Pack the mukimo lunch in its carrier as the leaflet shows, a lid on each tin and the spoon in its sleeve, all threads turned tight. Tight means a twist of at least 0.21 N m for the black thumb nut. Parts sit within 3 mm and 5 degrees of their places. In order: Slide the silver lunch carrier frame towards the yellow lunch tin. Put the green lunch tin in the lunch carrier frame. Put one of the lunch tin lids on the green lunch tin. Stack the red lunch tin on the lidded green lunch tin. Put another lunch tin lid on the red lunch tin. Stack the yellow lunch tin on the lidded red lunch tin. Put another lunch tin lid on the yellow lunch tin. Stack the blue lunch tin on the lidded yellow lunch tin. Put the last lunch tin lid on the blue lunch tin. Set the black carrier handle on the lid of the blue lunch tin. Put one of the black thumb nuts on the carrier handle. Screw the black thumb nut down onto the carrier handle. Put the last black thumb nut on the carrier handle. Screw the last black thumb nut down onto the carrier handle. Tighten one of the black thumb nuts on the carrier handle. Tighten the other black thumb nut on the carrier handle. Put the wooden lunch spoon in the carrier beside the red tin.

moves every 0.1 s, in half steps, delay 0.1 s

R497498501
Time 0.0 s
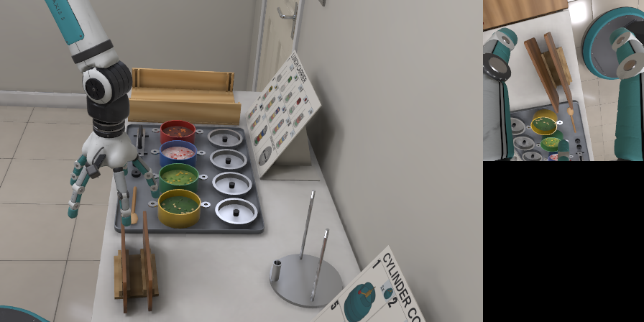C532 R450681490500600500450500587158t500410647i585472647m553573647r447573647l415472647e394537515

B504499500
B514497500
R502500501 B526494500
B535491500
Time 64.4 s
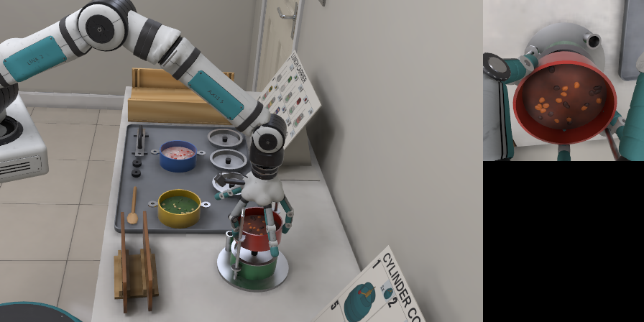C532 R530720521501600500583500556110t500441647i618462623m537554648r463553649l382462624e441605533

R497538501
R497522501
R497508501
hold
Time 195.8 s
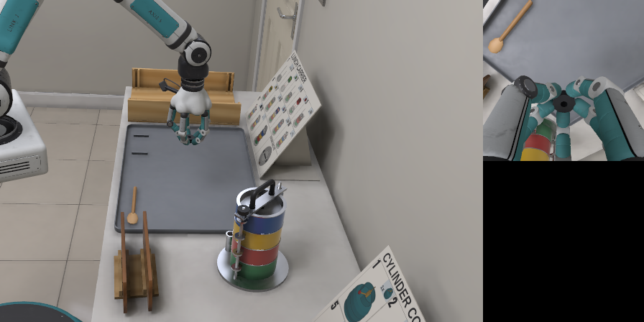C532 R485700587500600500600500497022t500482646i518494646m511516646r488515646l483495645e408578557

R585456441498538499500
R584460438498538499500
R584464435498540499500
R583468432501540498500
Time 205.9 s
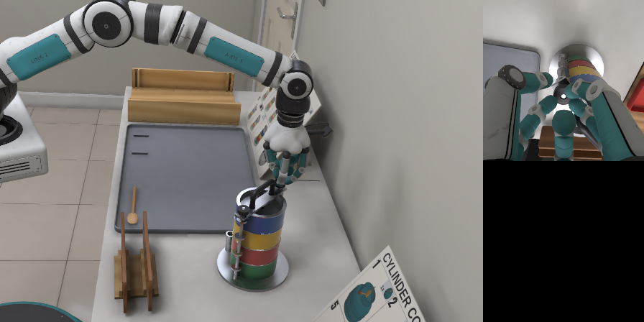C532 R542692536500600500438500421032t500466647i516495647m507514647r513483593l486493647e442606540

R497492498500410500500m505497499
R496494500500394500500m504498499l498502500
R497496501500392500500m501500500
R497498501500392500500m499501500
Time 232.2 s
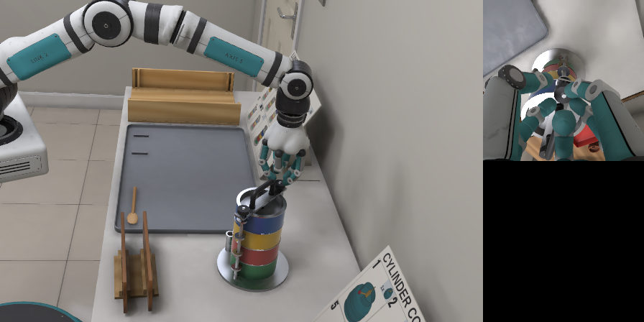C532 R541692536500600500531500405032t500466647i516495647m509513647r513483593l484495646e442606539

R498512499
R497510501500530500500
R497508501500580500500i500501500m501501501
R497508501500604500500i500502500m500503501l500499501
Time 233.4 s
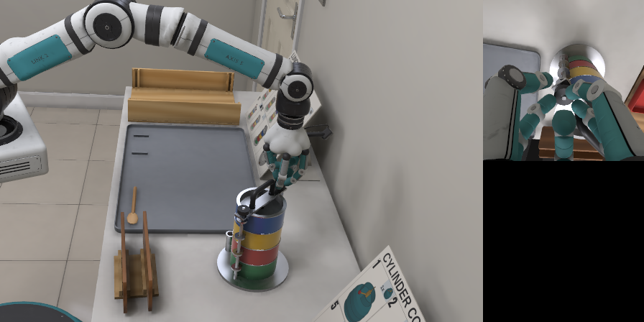C532 R542693536499600500440500420034t500466647i516496646m509518648r513483593l485492648e443606539

R496496500500394500500l500501500
R497498501500392500500
R499500502500392500500
R498498499500392500500
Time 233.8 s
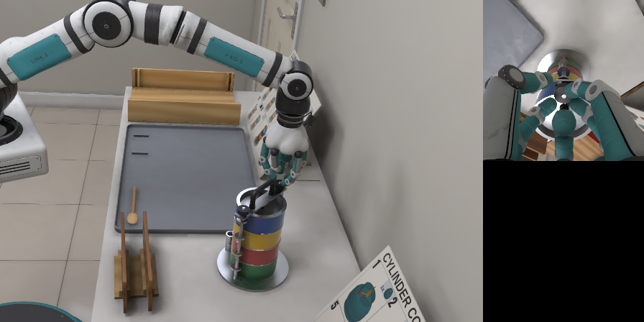C532 R541693536500600500508500400032t500466647i516495647m510513647r513483593l484495647e442606539

R498504499500420500500
R497510501501464498500
R497512501500520500500
R496508500500570500500
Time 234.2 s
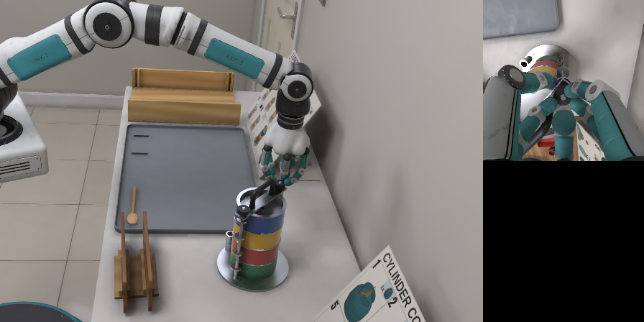C532 R542694536500600500560500420032t500466647i515495647m510513647r513483593l484495647e443606539

R497508501500600500500i500501500m499499499
R498506499500610500500i501502500l501497500
R496506500499610502500
R496506500500610500500i501503501m498500499l502495500
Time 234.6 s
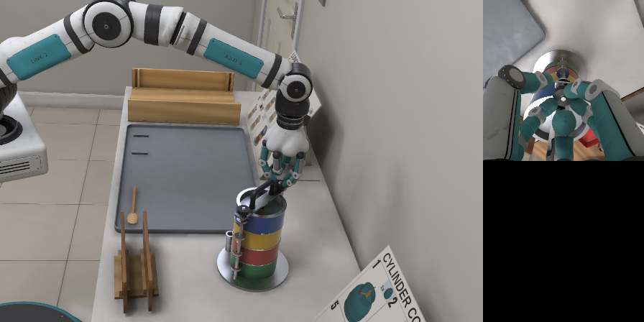C532 R542694536501600500501500400032t500466647i515494646m510513647r513483593l484496647e443606539

R497506501500604500500i501503501l503495500
R496498500500568500500
R496492500500520500500i500499500m501500501l499502500
R497492498500462500500i499498499l498505500
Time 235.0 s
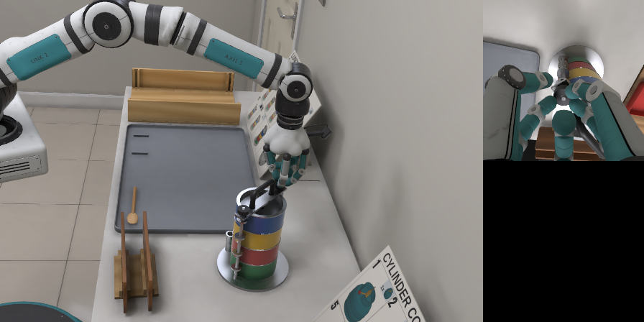C532 R542694536500600500439500421031t500466647i516496647m508513646r513483593l486492647e442606540

R498492499500416500500l498504500
R497494501500396500500i500499500
R497496501500392500500l500499500
R497498501500392500500i500501500
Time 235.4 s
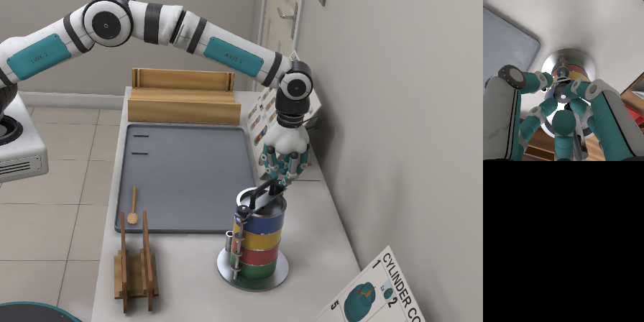C532 R541693536500600500483500401032t500466647i515494646m510514647r513483593l484496647e442606539

R498500499500392500500i500501500
R498504499500412500500
R498510499500454500500
R497512501500506500500
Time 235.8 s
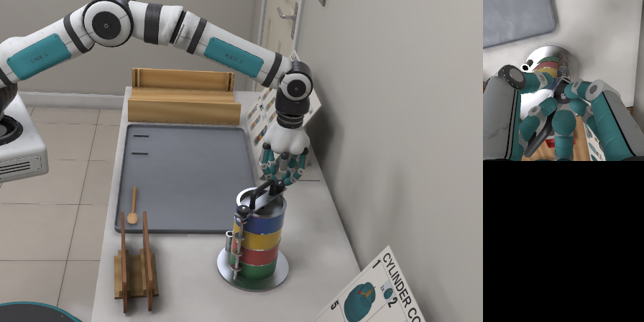C532 R542693536500600500555500416032t500466647i515495646m510514647r513483593l484495647e442606539

R497508501500562500500m500499499
R497508501500596500500
R497508501502608501500i501501501m499499499l500497501
R497508501502610501500m498499499l501496501
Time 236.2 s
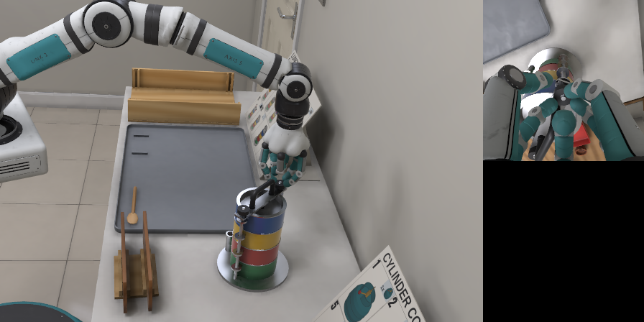C532 R542694536501600500525500403032t500466647i515494646m510513647r513483593l484496646e443606539

R497508501500612500500i501502501l501494502
R497506501499608502500i502502501m497499499l501494502
R497502501500574500500
R498494499500530500500
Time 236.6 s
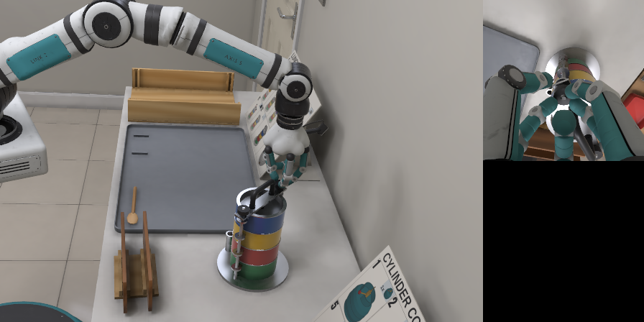C532 R541694536500600500448500414031t500466647i516496647m509513646r513483593l485495647e443606539

R498492499500472500500i499498499m502500500l499501499
R497494501500424500500i499498499m503500501l498504498
R496494500500400500500m502500501l499503499
R496496500500392500500
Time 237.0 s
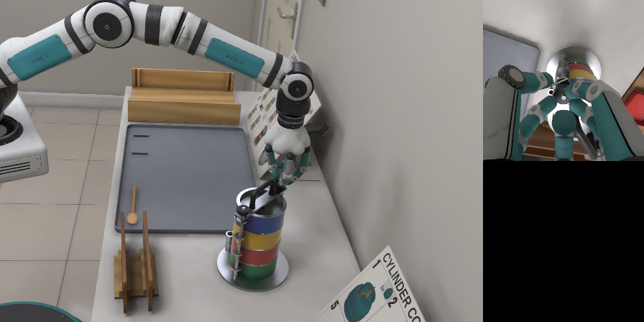C532 R542693536500600500461500408032t500466647i515495646m509513646r513483593l485495646e442606539

R498498499501392498500
R498500499501392498500
R498502499500406500500
R497508501500446500500
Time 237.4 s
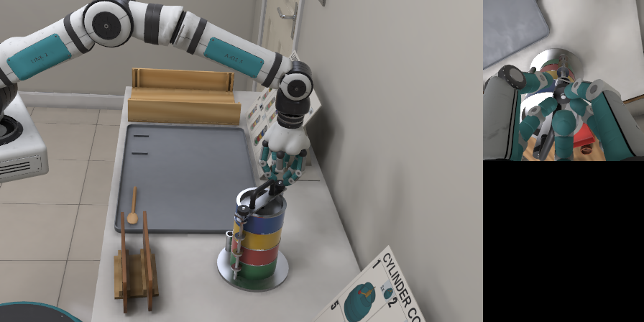C532 R542693536500600500539500408032t500466647i515495646m510513647r513483593l484495647e442606539

R497512501500494500500
R497508501500550500500
R497508501500592500500m499501500
R497508501500608500500m498503500
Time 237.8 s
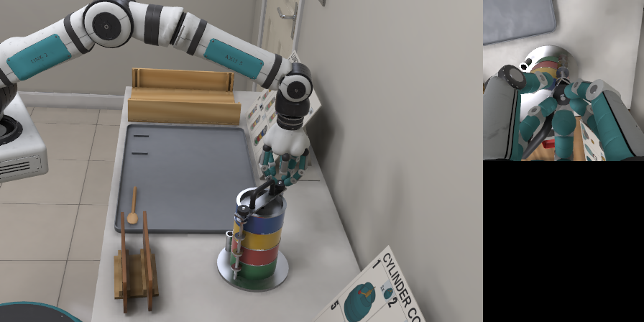C532 R542694536501600500546500411032t500466647i515495646m511512646r513483593l484496646e443606539

R496508500502610501500m497504501l502498500
R497506501502610501500m496505501l502497501
R497506501500610500500i500500501l503494502
R497502501500584500500i500501501m499501501l503492501
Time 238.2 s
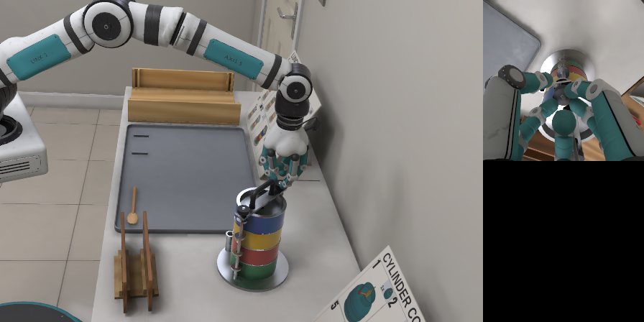C532 R541694536500600500470501405032t500466647i515494646m508515647r513483593l484497646e443606539

R497494501500540500500
R498492499500484500500m503496499l498500499
R498492499500432500500i499501499l496505499
R497494498500402500500l497504499
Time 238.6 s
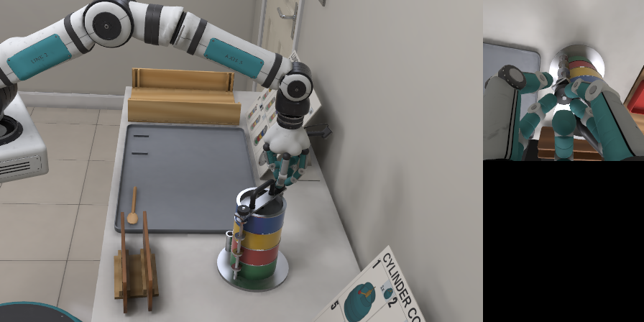C532 R542693536500600500443500418033t500466647i516495647m508516648r513483593l487491647e442606539

R496496500500392500500l499501500
R497498501500392500500i501500500
R497498501500392500500
R498500499500400500500
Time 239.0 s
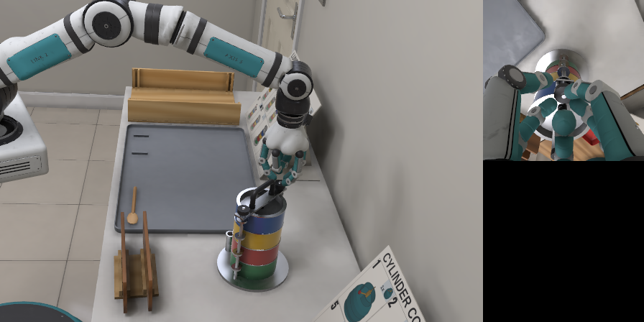C532 R541693536500600500516500401032t500466647i515495646m510513646r513483593l484495646e442606539

R498498499500436500500
hold
R497498501
hold
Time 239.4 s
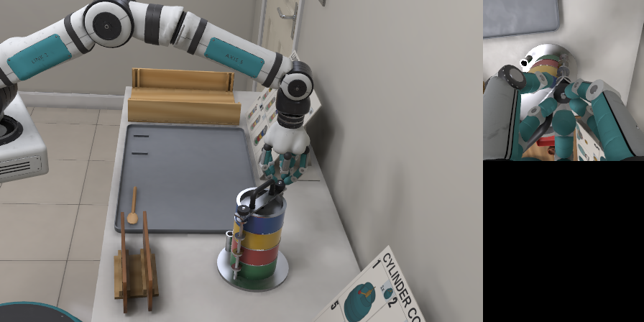C532 R542693536500600500560500420032t500466647i516495647m510513646r513483593l484495646e442606539

R497500501
R497506501
R497512501501506498500
R498510499501544498500
R498508499500586500500i500500501m500501501l501499501
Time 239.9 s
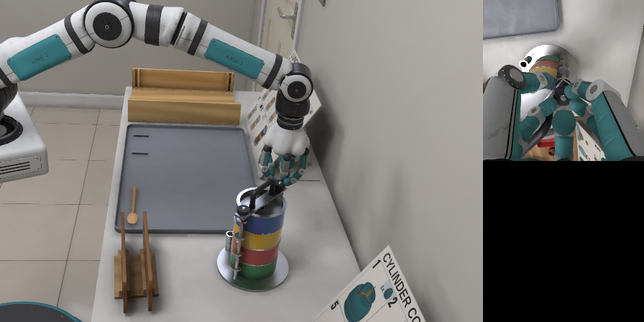C532 R542694536500600500558500419031t500466647i515495646m509512646r513483593l484496646e442606539

R497508501499606502500m499503501l502498501
R497508501500608500500m497504502l503496501
R497508501500610500500i501501501m496505502l504494501
R497508498502610501500m496506502l504491501
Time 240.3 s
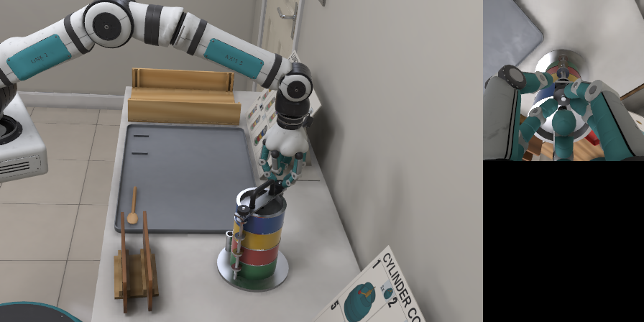C532 R542694536500600500493500400032t500466647i515495647m510512647r513483593l484497647e443606540

R497506501502590501500m495506501l504490500
R497498501500548500500
R497492501500494500500i499499498m504496498l496505499
R497492498500440500500m507492497l494511498
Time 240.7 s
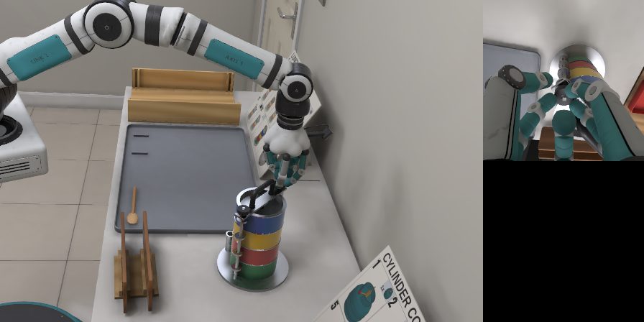C532 R542694536500600500437500422033t500466647i516495648m506518648r513483593l488488647e443606539

R497494498500406500500m504495499l496507500
R497496498500394500500i501500500m500500501l499500500
R497496501501392498500m498502501l501497501
R497498501501392498500
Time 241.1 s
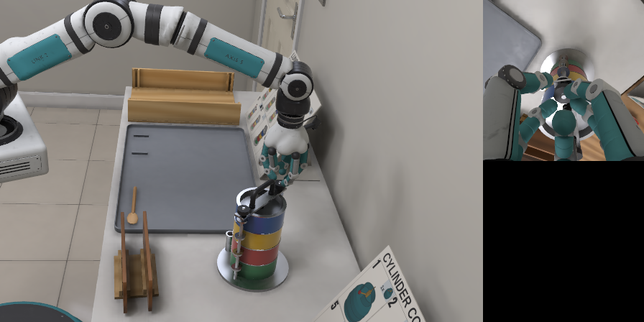C532 R541693536500600500491500400032t500466647i515494646m511512646r513483593l483497646e442606539

R497500501500394500500i500500501
R498506499500428500500
R498512499
R498510499500530500500
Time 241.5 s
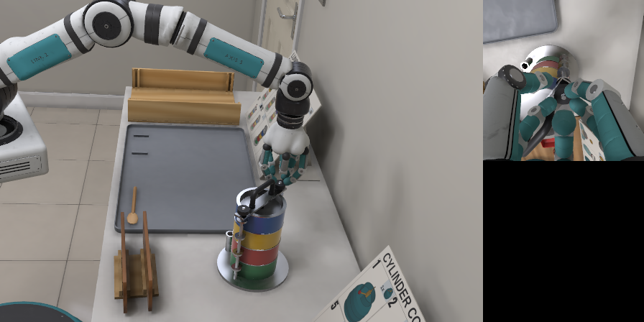C532 R541693536500600500558500418032t500466647i516495647m509513647r513483593l484495647e442606539

R497508501500580500500i500501500
R497508501499604502500i501502500m500502501l501500500
R496508500499610502500i502505501m499503501l503497500
R496508500500610500500i503505501m498505501l504494500
